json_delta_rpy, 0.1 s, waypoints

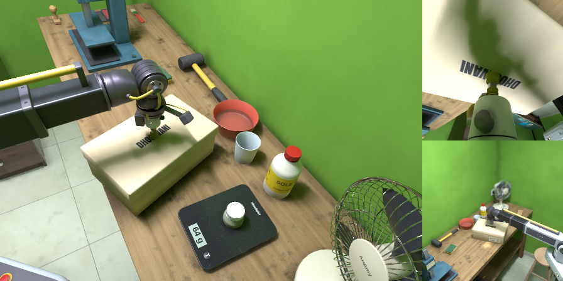R 534 -503 119, 0 0 -100, -98 -21 0, 0. Camera 66 -727 689, 66 9 -74, 24 -97 9

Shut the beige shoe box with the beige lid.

{"arm": {"position": {"x": -0.1, "y": 0.0, "z": -19.3}}}
